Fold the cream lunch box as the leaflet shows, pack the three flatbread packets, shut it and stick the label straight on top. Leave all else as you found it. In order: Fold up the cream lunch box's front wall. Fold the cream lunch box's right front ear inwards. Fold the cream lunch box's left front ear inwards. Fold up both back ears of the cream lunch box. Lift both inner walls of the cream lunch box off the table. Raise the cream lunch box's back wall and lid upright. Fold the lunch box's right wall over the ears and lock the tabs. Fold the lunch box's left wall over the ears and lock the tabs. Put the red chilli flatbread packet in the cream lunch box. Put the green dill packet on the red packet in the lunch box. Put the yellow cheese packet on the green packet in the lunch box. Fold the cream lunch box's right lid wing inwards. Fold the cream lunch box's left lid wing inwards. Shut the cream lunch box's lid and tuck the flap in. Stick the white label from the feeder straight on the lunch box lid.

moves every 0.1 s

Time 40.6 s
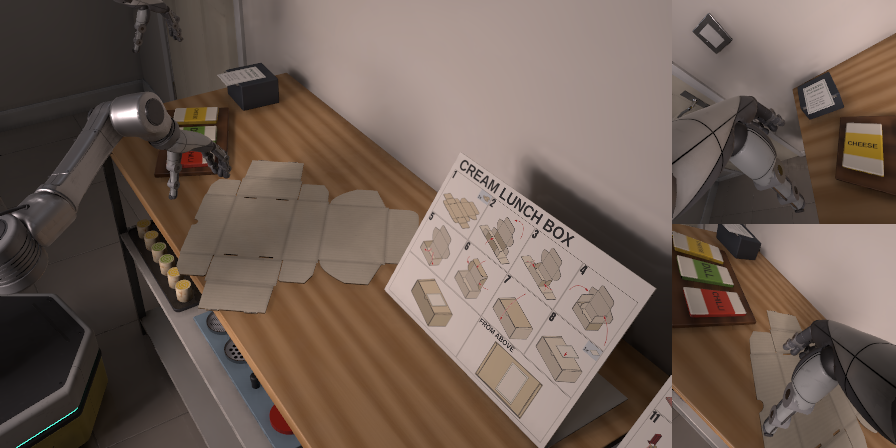C538 R429711561500600500570500572104t509490633i525612635m507613635r489613631e370685468 L387686684500600500430500428104t509510633i525388635m506387635r489387631e291640705

R499499500 L498499500
R499496500 L499496500
R499489500e501490501 L499490500e502492499
R498481500e501481500 L498482499e502483499
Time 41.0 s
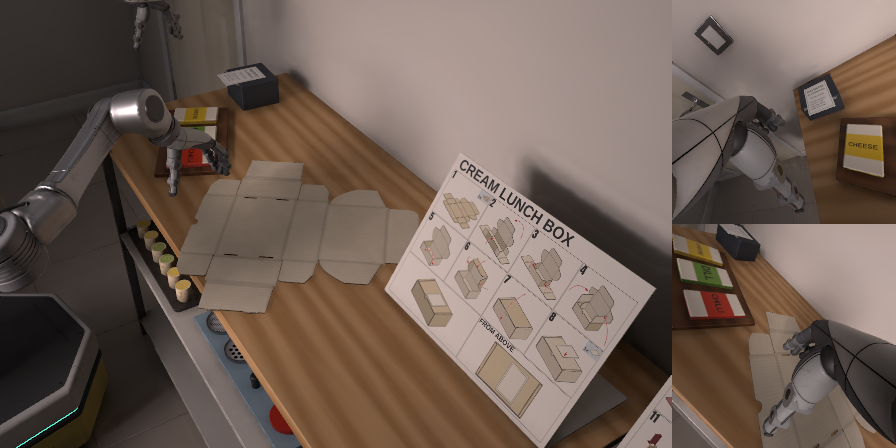C538 R429708561500600500570500572104t509490633i525612635m507613635r489613631e370684468 L388683684500600500430500428104t509510633i525388635m506387635r489387631e291639704

R498475500e501476501 L498475499e501478499
R498473499e502477501 L498473500e501478498
R499476500e502479501 L499476500e502480499
R499478500e501478501 L499478500e502480500
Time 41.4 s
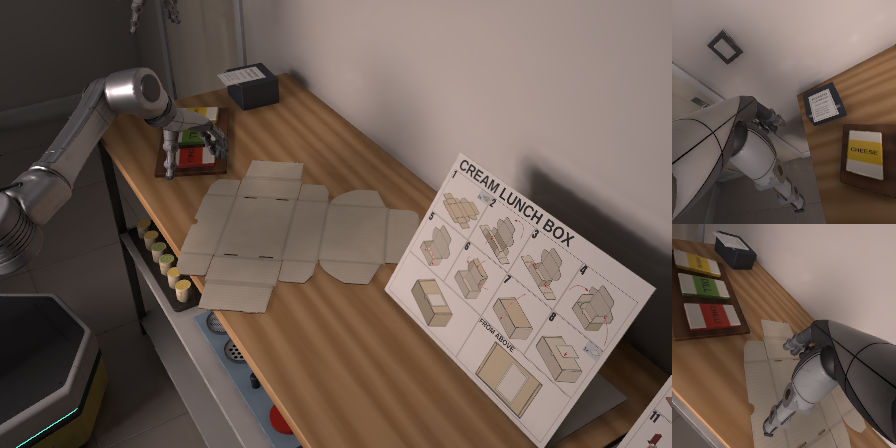C538 R429698561500600500570500572104t509490633i525612635m507613635r489613631e370674468 L388673684500600500430500428104t509510633i525388635m506387635r489387631e291629704

R499477500e501476500 L498478500e502479500
R498479500e500476500 L498479500e501479500
R498486500e500481500 L498486500e502484500
hold
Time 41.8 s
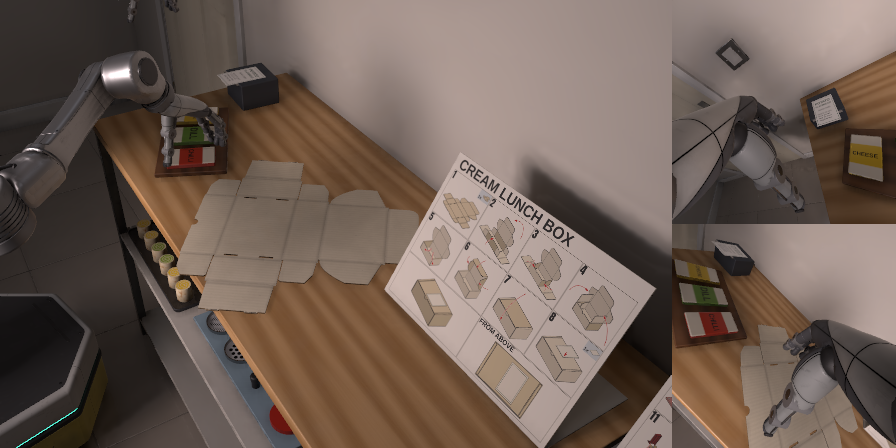C538 R429691561500600500570500572104t509490633i525612635m507613635r489613631e370665468 L387666684500600500430500428104t509510633i525388635m506387635r489387631e291620705

L499499500
hold
hold
hold
B500500498
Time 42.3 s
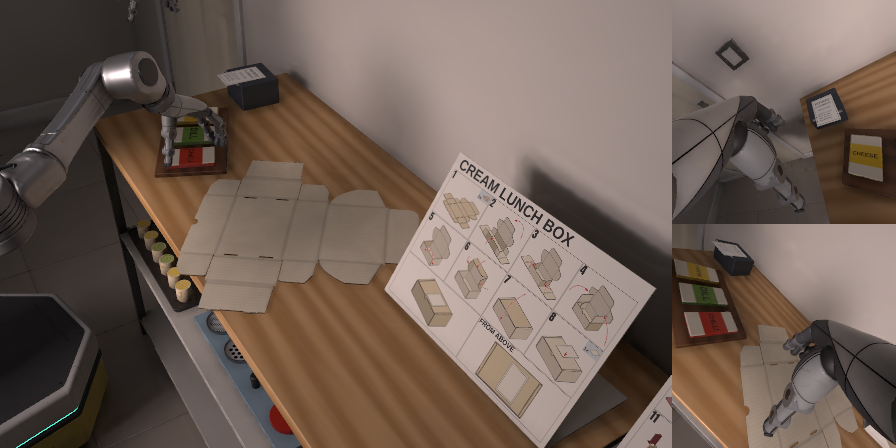C538 R429691561500600500570500572104t509490633i525612635m507613635r489613631e370665468 L387666684500600500430500428104t509510633i525388635m506387635r489387631e291620705

B500499492
B501498483
B502497472
B503495461
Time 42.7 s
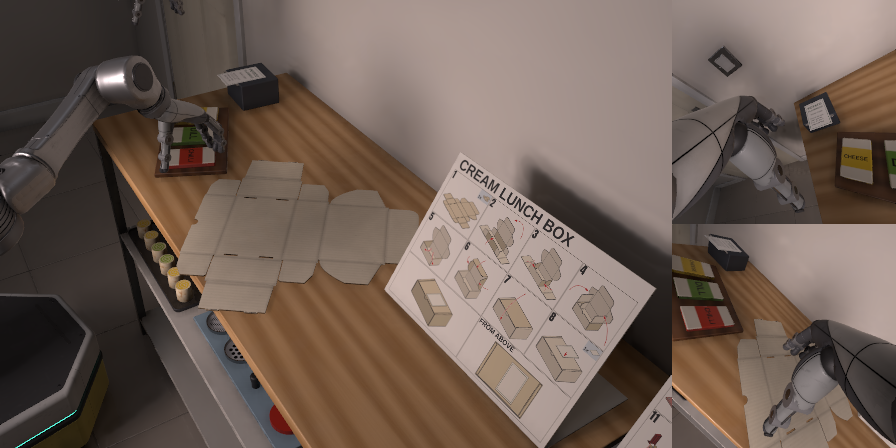C538 R428691553500600500573500568104t509490633i525612635m507613635r489613631e365665463 L393666678500600500427500432104t509510633i525388635m506387635r489387631e298620703

B503494451
B503493443
R498498500 B504492435
B504491429
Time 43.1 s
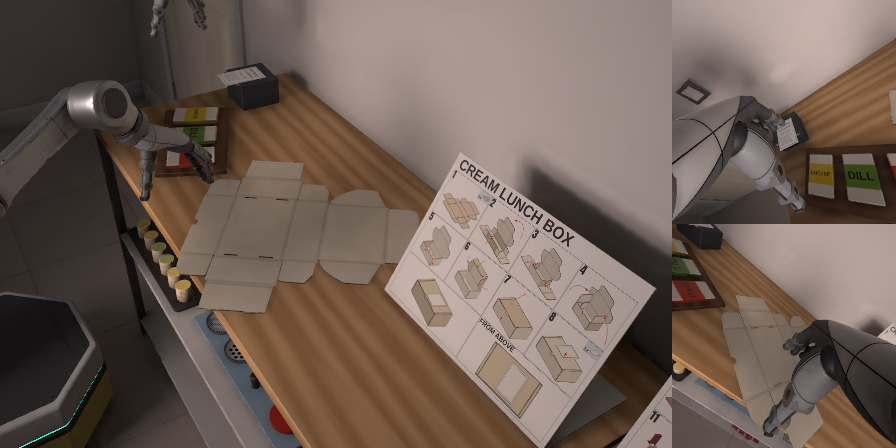C538 R425691525500600500583500556104t509490633i525612635m507613635r489613631e348665447 L410666654500600500417500444104t509510633i525388635m506387635r489387631e321620695

B504491424
B504491420
B505490418
B505490418
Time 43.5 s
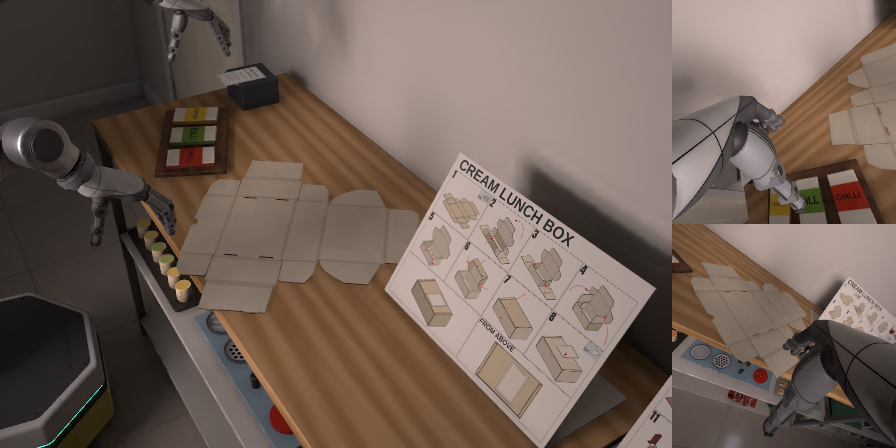C538 R413691488500600500594500535104t509490633i525612635m507613635r489613631e320665429 L428666617500600500406500465104t509510633i525388635m506387635r489387631e349620677

B505490418
B504490421
B504491424
B504492430
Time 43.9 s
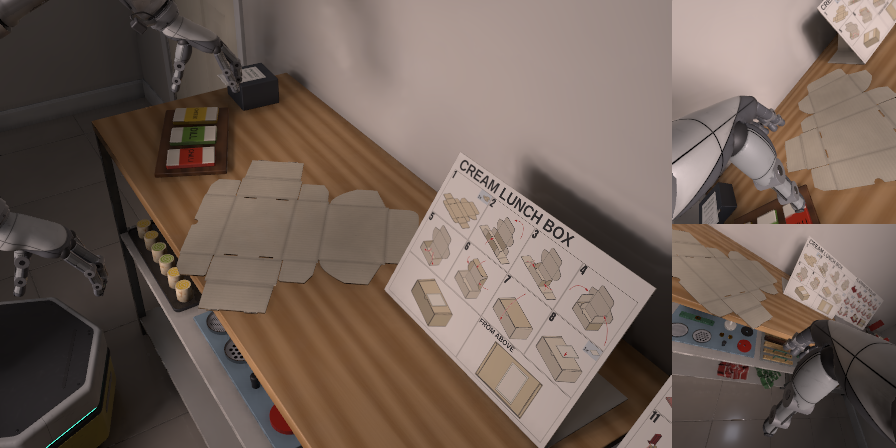C538 R392691454500600500599500512104t509490633i525612635m507613635r489613631e288665419 L436666576500600500401500488104t509510633i525388635m506387635r489387631e374620653

B504492436
B503493444
B503494453
B502496463
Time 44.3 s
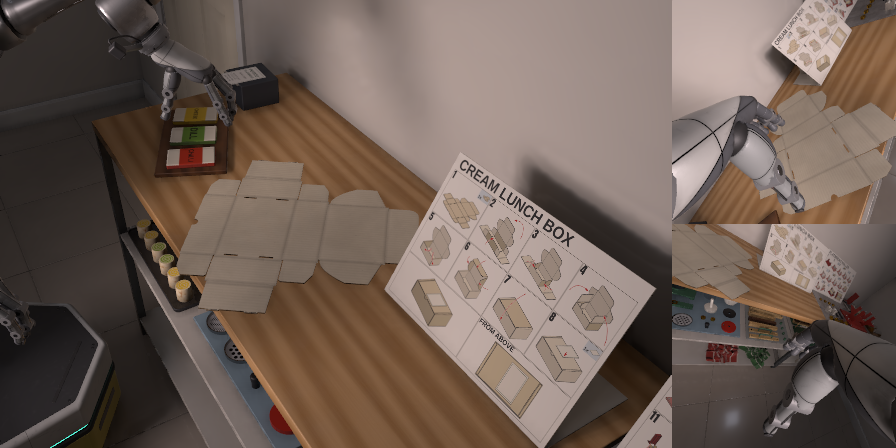C538 R372691433500600500600500496104t509490633i525612635m507613635r489613631e263665416 L436666546500600500400500504104t509510633i525388635m506387635r489387631e388620632

B502497473
B501498484
hold
hold
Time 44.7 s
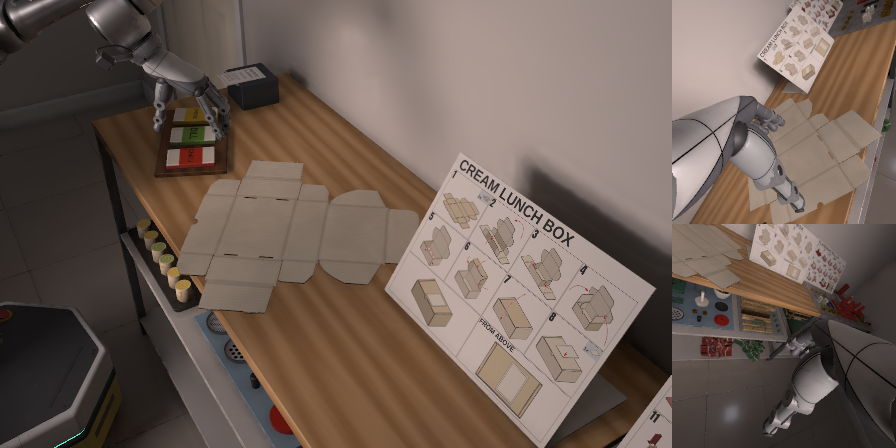C538 R365691427500600500600500490104t509490633i525612635m507613635r489613631e256665416 L435666536500600500400500510104t509510633i525388635m506387635r489387631e392620625

hold
hold
hold
hold
L498501499499500501500
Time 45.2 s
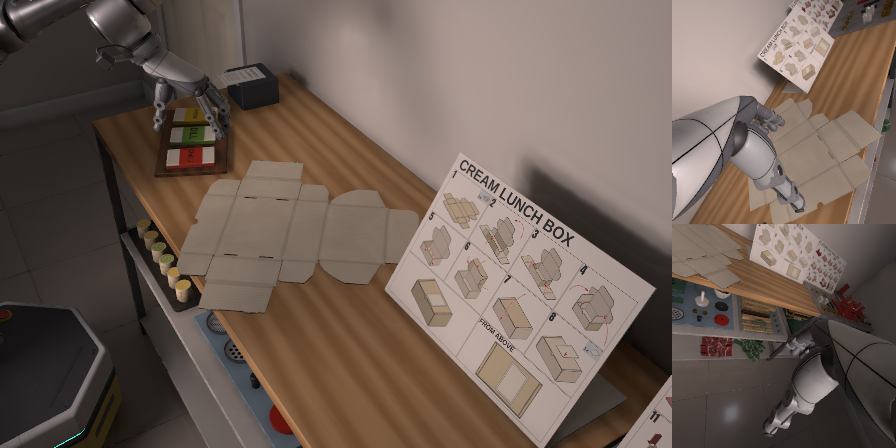C538 R365691428500600500600500490104t509490633i525612635m507613635r489613631e256665416 L435666536500600500400500510104t509510633i525388635m506387635r489387631e391620625

L495504495496500503500
L491507489492500506500e504509499
L488511483488500510500e505512500
L484513478484499513500e506515501
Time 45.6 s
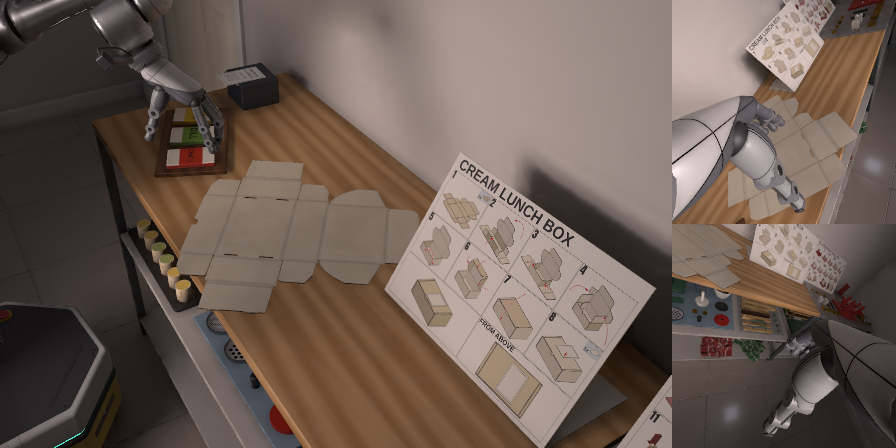C538 R365691428500600500600500490104t509490633i525612635m507613635r489613631e256665416 L431670530489599487401490510104t509510633i525388635m506387635r489387631e393623625

L480512473480498517500e508520501
L477509467475496521500e509525501
L475504463471494525500e510530502
L476496461467490530500e510534503
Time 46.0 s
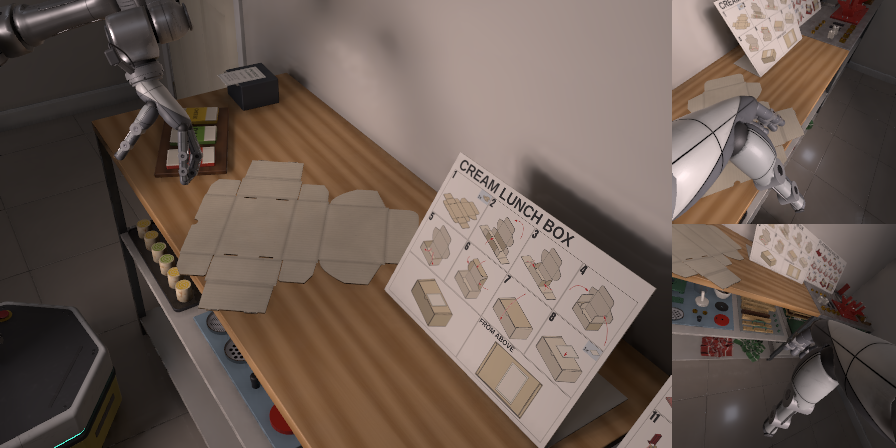C538 R365691428500600500600500490104t509490633i525612635m507613635r489613631e256665416 L421672513462579452408463512104t509510633i525388635m506387635r489387631e396632626

L480485461464486535500e510539504
L487473464462483539500e509542505
L498462470460479543500e507541508
L512454480459476547500e505541510
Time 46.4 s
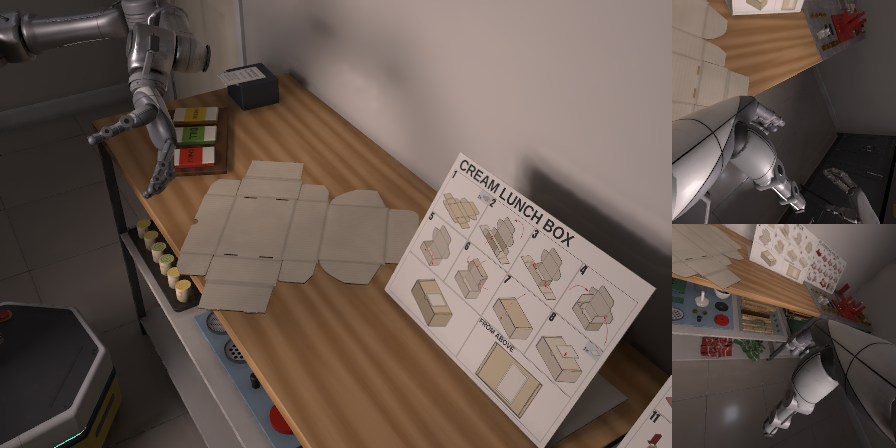C538 R365691428500600500600500490104t509490633i525612635m507613635r489613631e256665416 L417658497453515413437426521104t509510633i525388635m506387635r489387631e399647628

L526449492459474551500e504545511
L541449507459473556500e503546511
L553453522458473559500e500543512
L563463537457474561500
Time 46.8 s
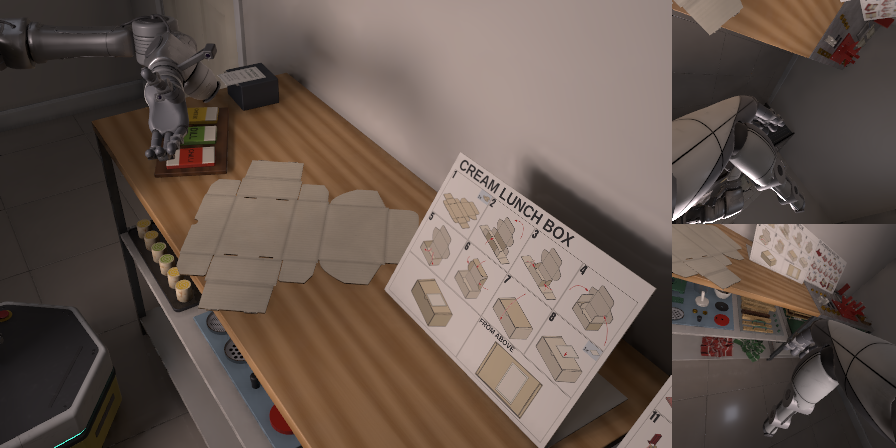C538 R365691428500600500600500490104t509490633i525612635m507613635r489613631e256665416 L437635501508444418490417556104t509510633i525388635m506387635r489387631e400663633

L569473551455475563500
L571490564454477564500
L568507573452478563500e492540515
L562524580449478562500e491540513
